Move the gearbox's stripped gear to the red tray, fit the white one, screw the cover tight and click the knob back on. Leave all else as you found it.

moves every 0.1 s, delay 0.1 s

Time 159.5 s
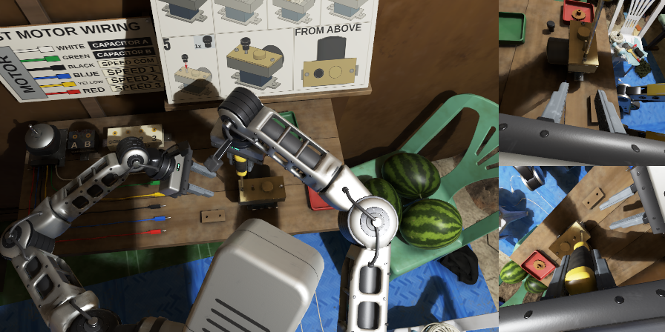C566 R495718347500600498405500530029e549681303 L477750347573568494491500400040e381729307

R499501500500444500500
R500504500500466500500
R500507500500492500500
R500505500501523500500
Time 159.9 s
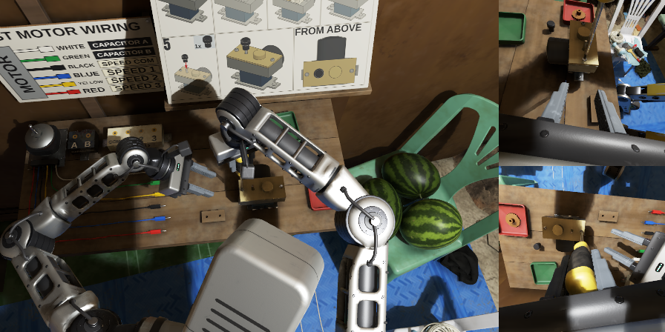C566 R494719346501600499409500458029e548683303 L477750347573568494491500400040e381729307

R500504500500547499500
R500504501500558500500
R501503501500560500500e502494498
R501503501500560500500
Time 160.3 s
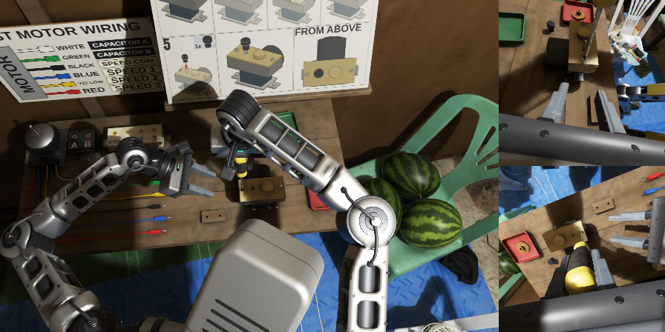C566 R495720346500600499401501513029e549683303 L477750347573568494491500400040e381729307

R501503500500560500500
R501503500500560500500
R501503500500560500500
R500503500500561500500
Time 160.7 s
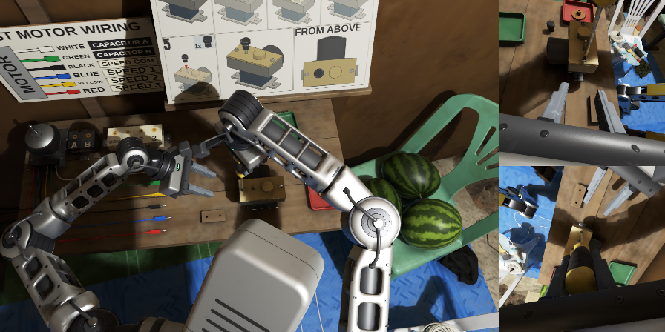C566 R495720346499600499448500586029e550680302 L477750347573568494491500400040e381729307

R500503500500561500500
R500503500500560500500
R500503500500560500500e501491496
R500503500500560500500
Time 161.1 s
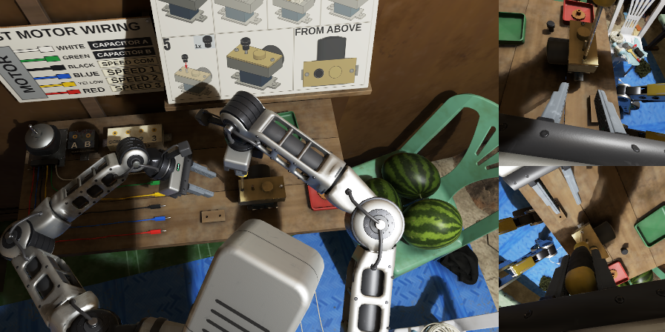C566 R495720346499600500535501594029e550678301 L477750347573568494491500400040e382729307

R500503500500560500500
R499503500500560500500
R499503500500561500500
R499503500500561500500
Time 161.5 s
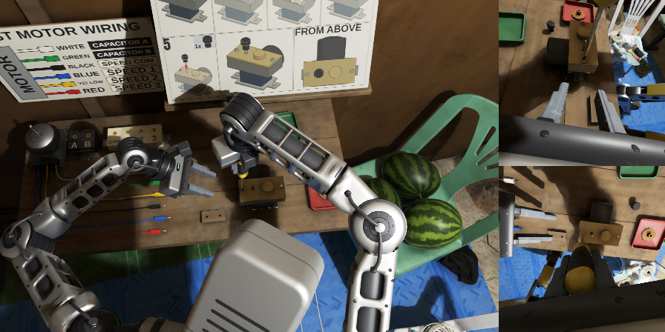C566 R495720346499600501595501531029e550674299 L477750347573568494491500400040e382729307

R499503500500560500500
R499503500500560499500
R499503500500560499500e493489495
R499503501500560500500
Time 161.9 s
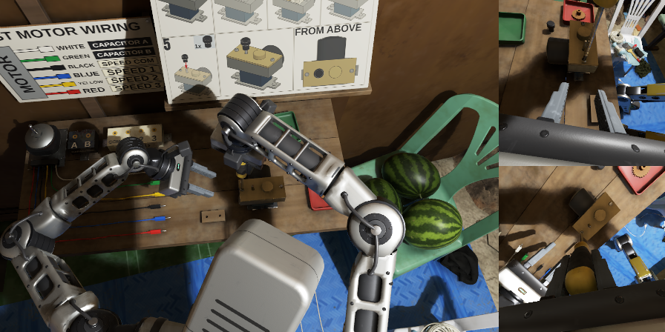C566 R495720346500600501584500445029e549670298 L477750347573568494491500400040e381729307

R500503501500556500500
R500503501500536500500
hold
hold
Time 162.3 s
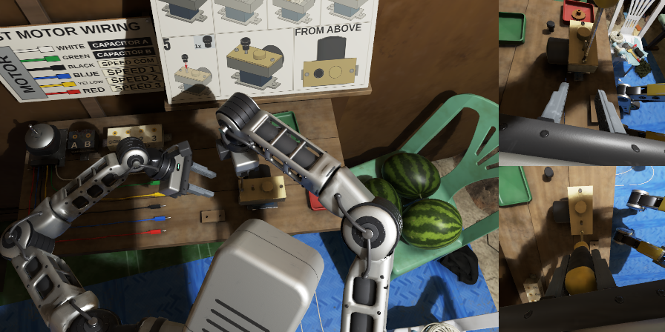C566 R495720346501600500524500403029e546667296 L477750347573568494491500400040e381729307

hold
R500499500
R500495500501497499500
R500494500501476500500
R500497499500453500500
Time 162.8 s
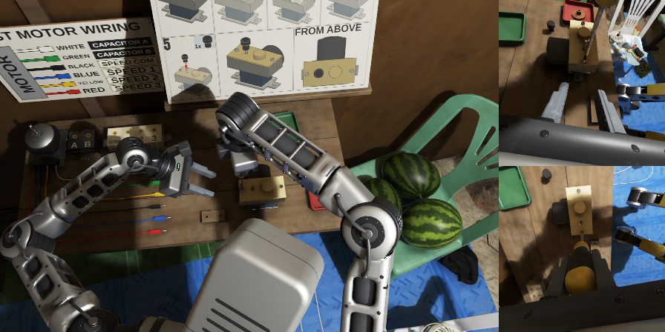C566 R495719346501600501525500403029e546666296 L477750347573568494491500400040e381729307

R501500500500443500500
R501500500500441500500
R501500500500441500500
R501500500500441500500
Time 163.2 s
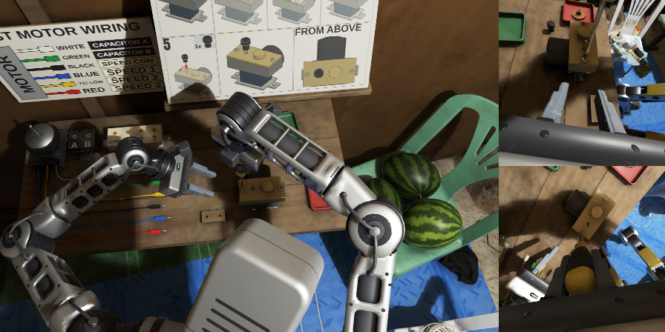C566 R495718346500600502586501449029e549670297 L477750347573568494491500400040e381729307

R501500500500440500500
R500500501500440500500e501506503
R500500501500441500500
R500500501500441500500
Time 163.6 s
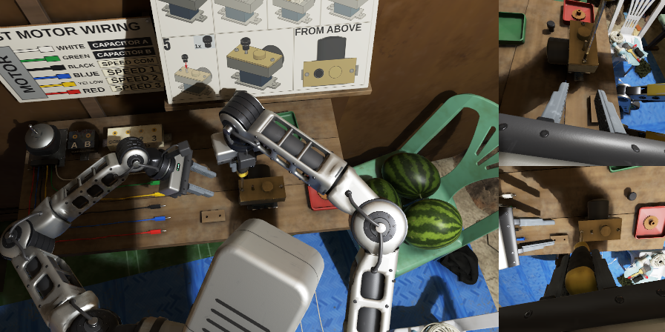C566 R495718346499600501593501536029e550674299 L477750347573568494491500400040e381729307

R500500501500441500500
R500500501500441500500
R499500501500440500500
R499500500500440500500
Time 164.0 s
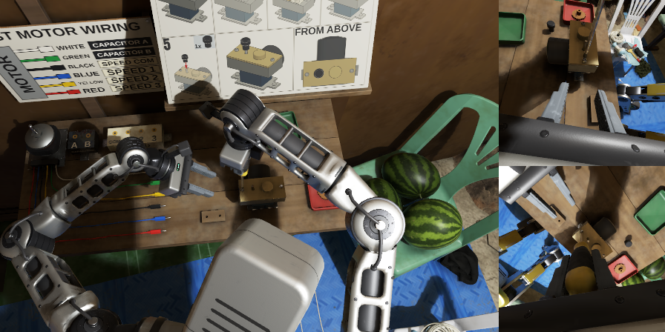C566 R495718346499600500531501595029e550677301 L477750347573568494491500400040e381729307

R499500500500441500500
R500500500500441500500
R499500500500441500500
R499500500500440500500
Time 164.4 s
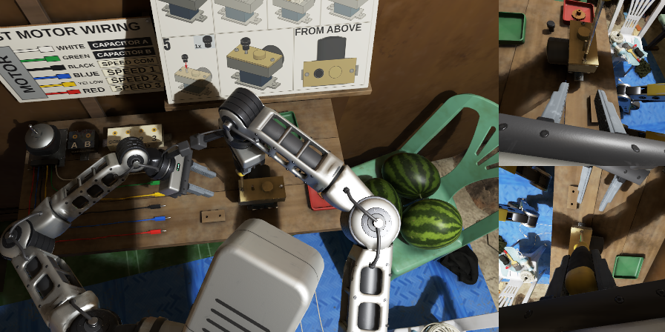C566 R495718347499600499444500583029e549680302 L477750347573568494491500400040e381729307

R499499500500440500500
R500499500500441500500
R500500499500441500500e499494498
R499501500500445500500
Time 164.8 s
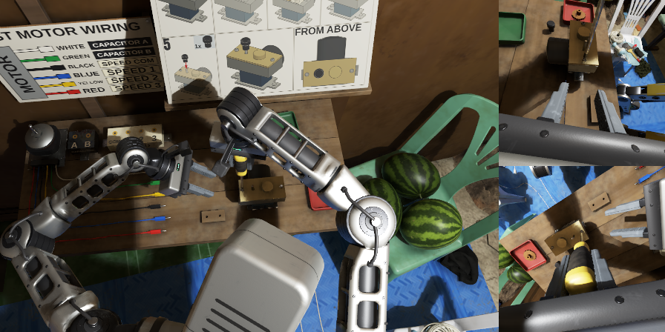C566 R495718347500600498400500508029e548682303 L477750347573568494491500400040e381729307

R500504500500465500500
R500507500500492500500
R500505500500523500500
R500504501500547500500
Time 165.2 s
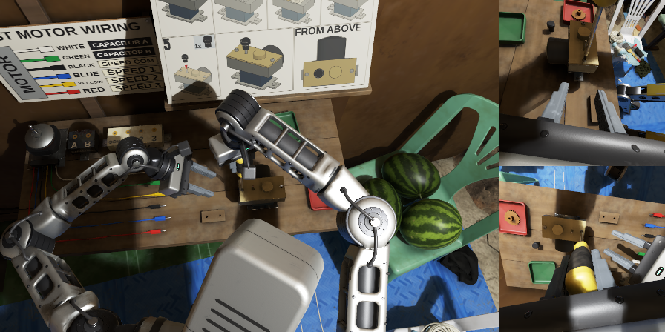C566 R494720346501600499409500458029e548682303 L477750347573568494491500400040e381729307

R501503501500558500500e502494498
R501503501500560500500
R501503500500560500500
R501503500500560500500
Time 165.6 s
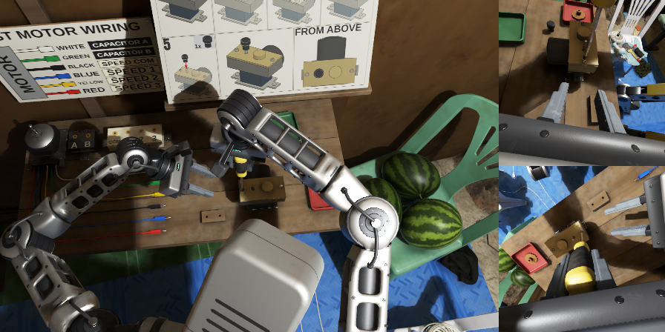C566 R495720347500600498406500535029e549680302 L477750347573568494491500400040e382729307

R501503500500561500500
R500503500500561500500
R500503500500560500500e501491496
R500503500500560500500
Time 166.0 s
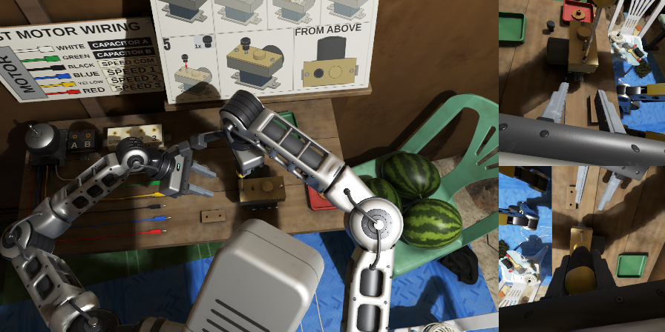C566 R495720346499600499469501595029e550677301 L477750347573568494491500400040e382729307

R500503500500560500500
R500503500500560500500
R500503500500560500500
R500503500500560500500
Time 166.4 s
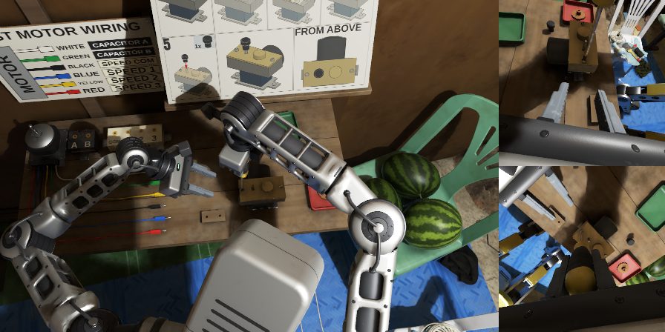C566 R495720346499600500555501584029e550673299 L477750347573568494491500400040e381729307

R499503500500560500500
R499503499501560499500
R499503500501560499500
R499503500500560500500
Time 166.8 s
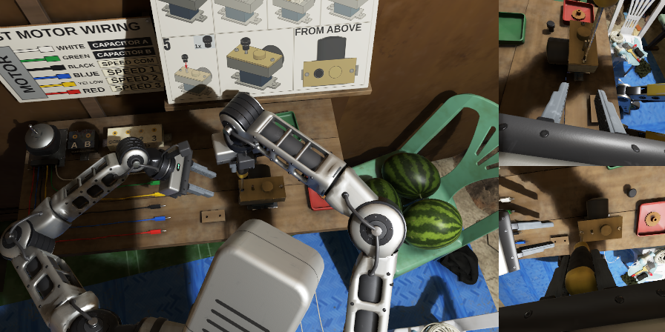C566 R495720346499600501600501509029e549670297 L477750347573568494491500400040e381729307

R499503501500561500500
R499503501500561500500
R499503501500560500500
R499503501500556499500
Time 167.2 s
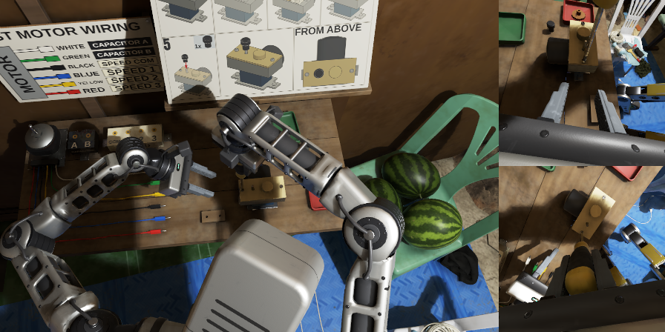C566 R495720346500600501569500428029e547666295 L477750347573568494491500400040e381729307

R499503500501535499500
R500503500501513500500
hold
hold
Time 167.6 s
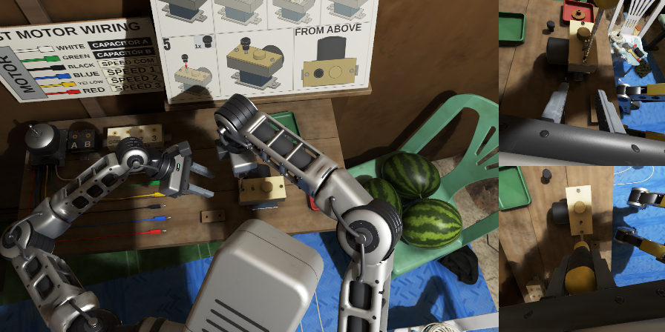C566 R494720346501600501523501403029e544664294 L477750347573568494491500400040e381729307

R500499501
R500495501500496500500
R500494500500475500500
R500497499500453500500
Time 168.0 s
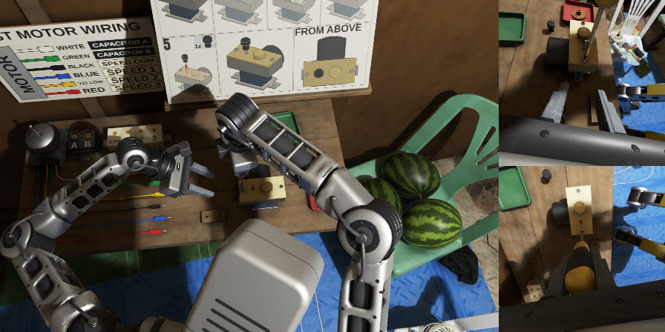C566 R495719346501600501525500403029e544664294 L477750347573568494491500400040e381729307

R501500500500443500500
R501500500500441500500e507506504
R501500500500441500500
R501500500500441500500
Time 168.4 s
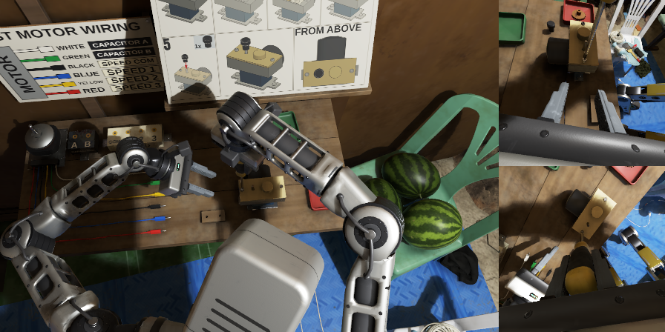C566 R495719346500600501586500449029e547667296 L477750347573568494491500400040e382729307

R501500501500441500500
R501500501500440500500
R500500501500440501500
R500500500500441500500
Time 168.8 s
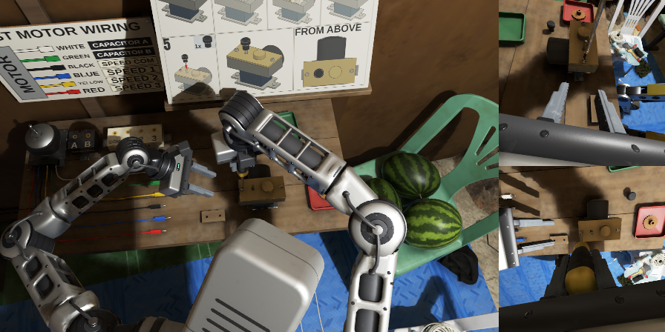C566 R495718346499600501593500536029e550671298 L477750347573568494491500400040e381728307

R500500501500441500500
R500500501500441500500
R499500501500441500500
R499500500500440500500e498505502
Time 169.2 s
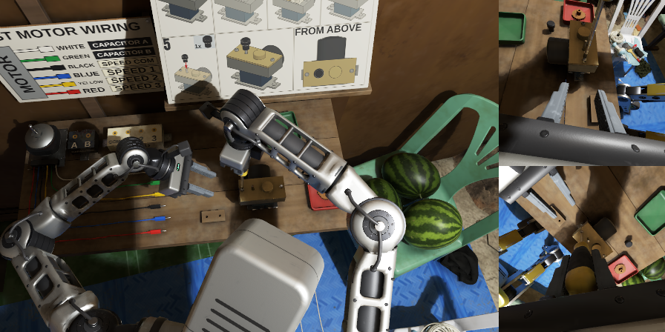C566 R495719346498600500530501595029e550676300 L477750347573568494491500400040e381728307

R499500500500440500500
R499500500500441500500
R499500500500441500500
R500500500500441500500
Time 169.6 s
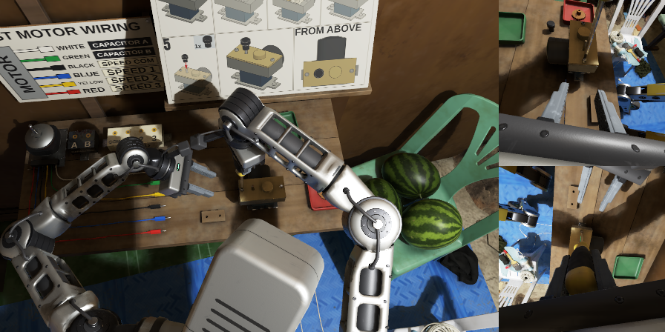C566 R495719347499600499444500583029e549678301 L477750347573568494491500400040e381729307

R500499500500441500500
R499500500500440500500
R499500500500440500500
R499501500500445500500
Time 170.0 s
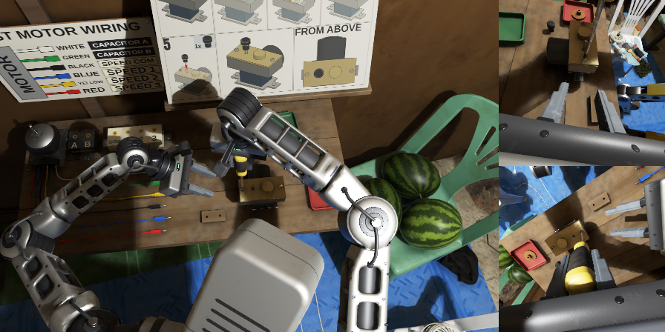C566 R495719347500600499400500508029e548681303 L477750347573568494491500400040e381729307

R499504499500466500500
R500507499500492499500
R501505501500523500500
R501504501500547500500e502496498
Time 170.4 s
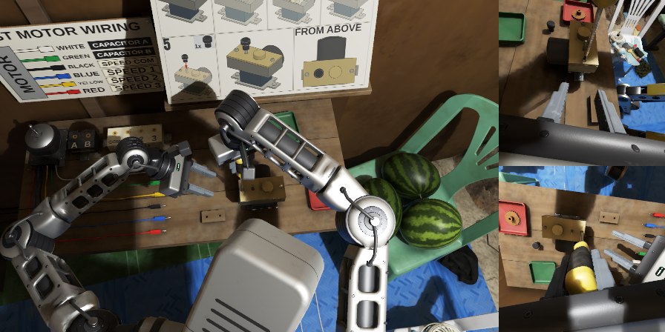C566 R494720346501600499409501459029e548683303 L477750347573568494491500400040e381728307

R501504501500558500500e502494498
R501503501500560500500
R501503501500560500500
R501503500500561500500
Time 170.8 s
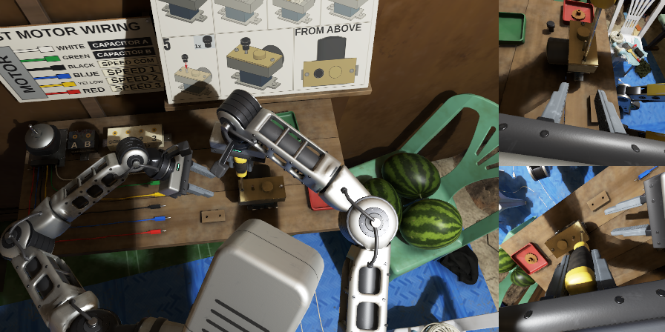C566 R495720347500600498406501535029e549681302 L477750347573568494491500400040e381728307

R501503500500561500500
R501503500500560500500
R500503500500560500500
R500503500500561500500e502491496
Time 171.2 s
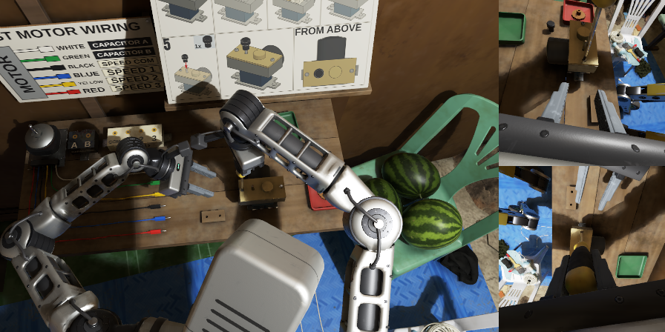C566 R495720346499600499469501595029e550679301 L477750347573568494491500400040e381729307

R500503500500561500500
R500503499500560500500
R500503499500560500500
R500503500500560500500
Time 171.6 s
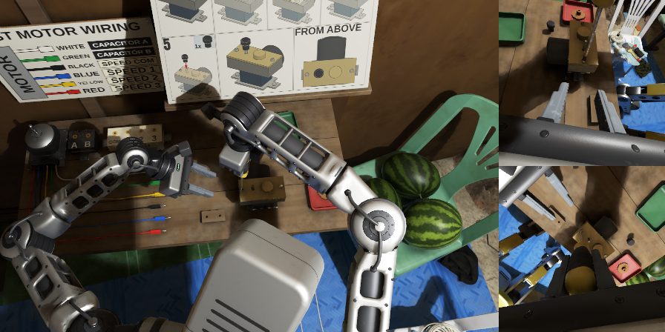C566 R495720346499600500555501584029e550675300 L477750347573568494491500400040e381729307

R500503500500561500500
R499503500500561500500
R499503500500560500500e495488494
R499503500500560500500
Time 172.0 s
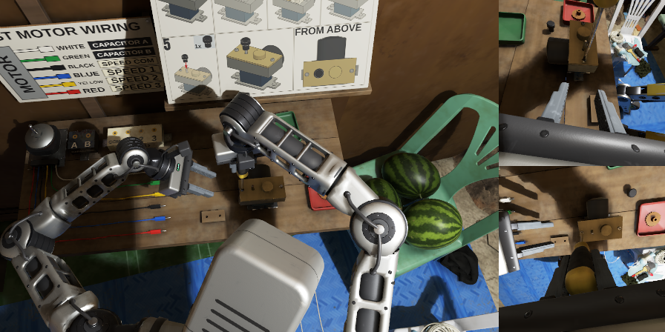C566 R495720346499600501600501509029e550671298 L477750347573568494491500400040e381729307

R499503500500561499500
R499503500500561499500
R499503501500560500500
R499503501500556500500
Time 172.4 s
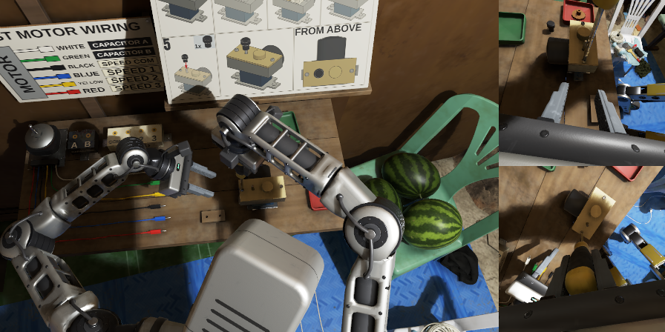C566 R495720346501600501569500428029e547666296 L477750347573568494491500400040e381729307

R499503501500536499500
hold
R500503500500503500500
hold
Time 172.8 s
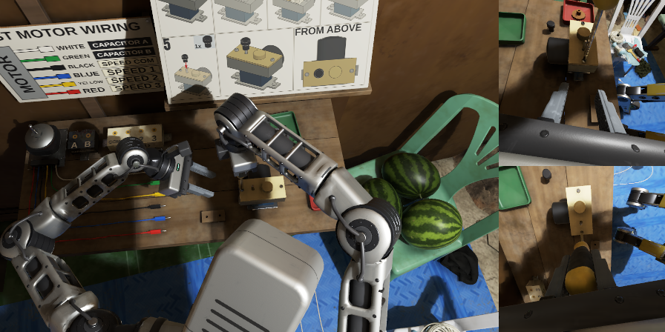C566 R494720346502600500523500403029e544664295 L477750347573568494491500400040e381729307

hold
R500499500
R500495500500496500500
R501494500500475500500
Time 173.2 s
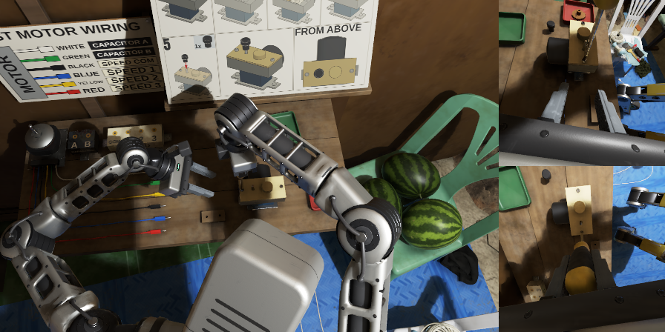C566 R494720346502600500523500403029e544664294 L477750347573568494491500400040e382729307

R501497500500453500500
R501500500500443500500
R501500500500441501500
R501500500500441501500
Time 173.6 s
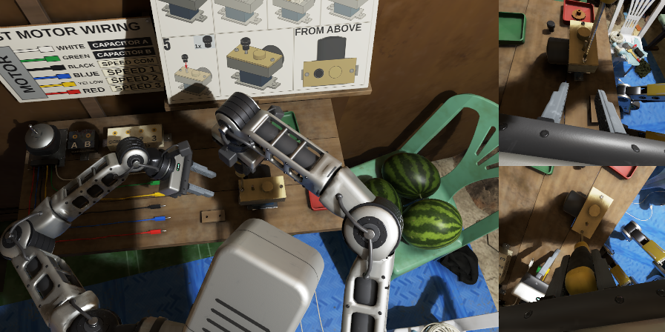C566 R495719346501600501580500440029e547667296 L477750347573568494491500400040e382729307

R501500500500441500500e506507503
R501500500500441500500
R500500501501441500500
R500500501500441500500
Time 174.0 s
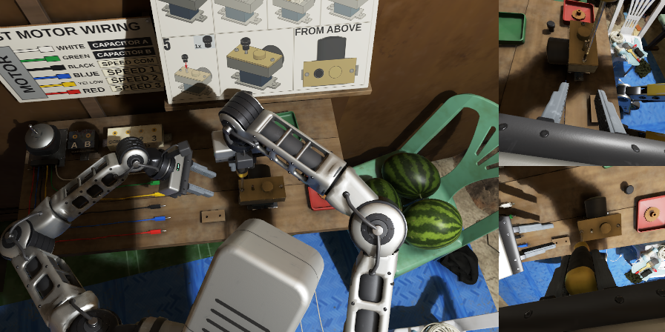C566 R495719346499600501597501525029e549670298 L477750347573568494491500400040e381729307

R501500501500441500500
R500500501500441500500
R500500501500440500500
R499500501500440500500
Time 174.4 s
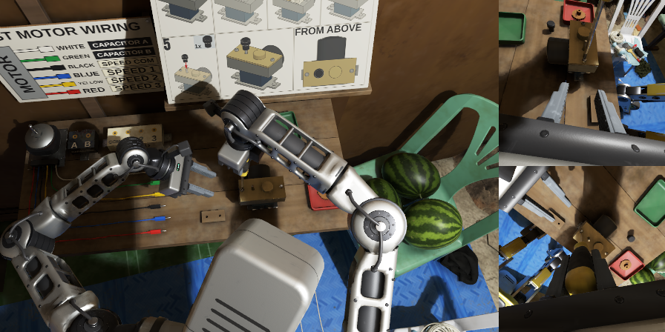C566 R495719346498600500541500591029e550675300 L477750347573568494491500400040e381729307

R499500500500441500500
R499500500500441500500e497504502
R499500501500440500500
R499500500500440500500
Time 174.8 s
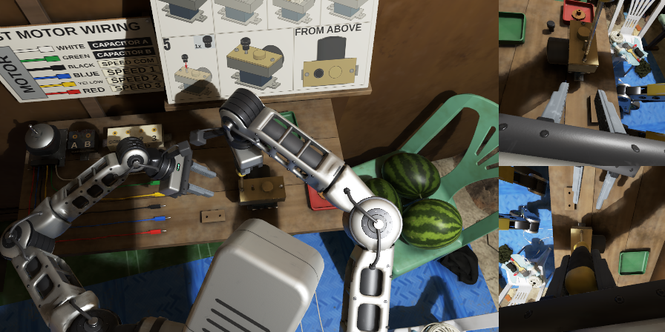C566 R495719347499600499454501589029e550678301 L477750347573568494491500400040e381729307

R499500500500441500500
R499499500500441500500
R500500500500441500500
R500500499500441500500
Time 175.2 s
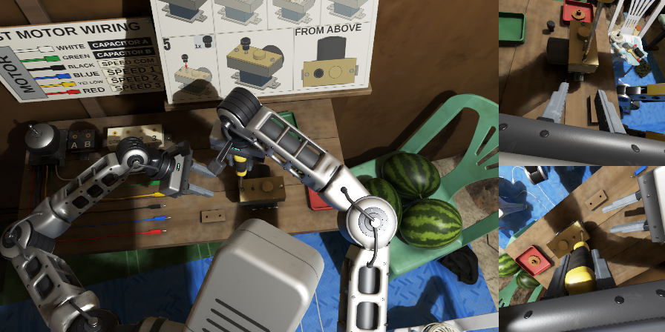C566 R495719347500600498402500519029e548681302 L477750347573568494491500400040e382729307

R499500499500444499500
R499504499500465499500
R500508500500492500500
R501506501500523500500
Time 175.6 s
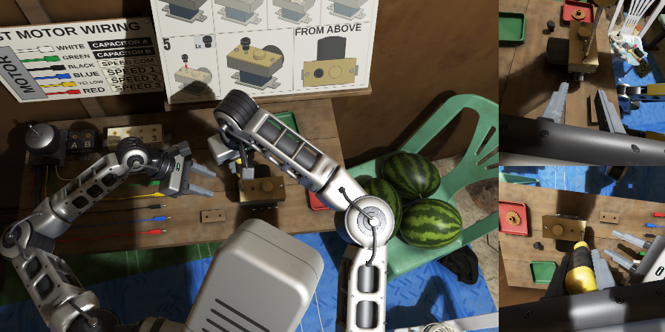C566 R494720346502600499410501457029e548683303 L477750347573568494491500400040e382729307

R501504501500546500500
R501504501500557500500e503495498
R501503501500559500500e502494498
R501503501500559500500
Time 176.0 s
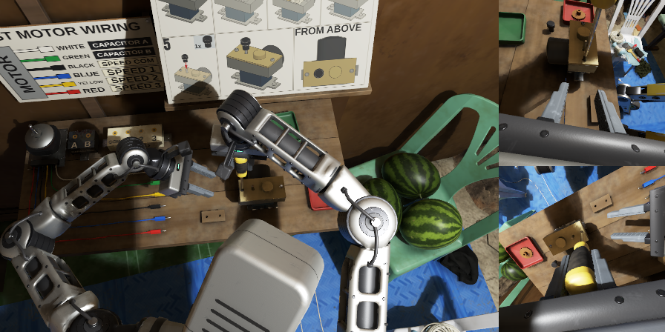C566 R495720347500600498403501523029e549682303 L477750347573568494491500400040e381729307

R501503500500559500500
R501503500500559500500
R501503500500559500500
R500503500500559500500
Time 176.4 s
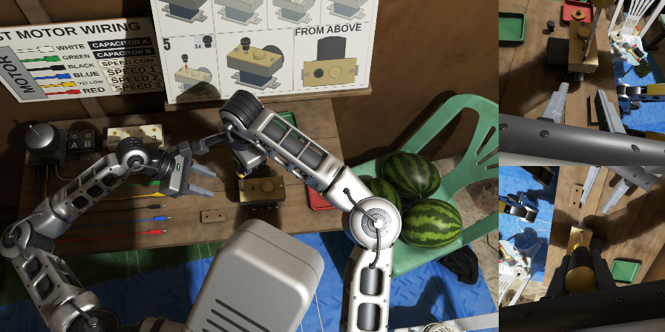C566 R495720346499600499455501589029e550680302 L477750347573568494491500400040e381729307

R500503500500559500500
R500503500500559500500e502491496
R500503500500559500500
R500503499500559500500
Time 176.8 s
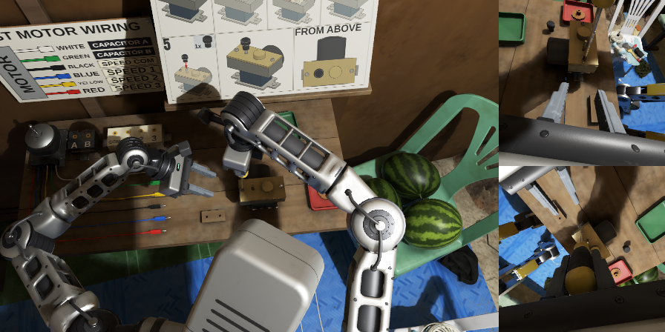C566 R495720346498600500540501591029e550677301 L477750347573568494491500400040e382729307

R500503499500555500500
R500503500500535500500
R500503501500513500500
hold
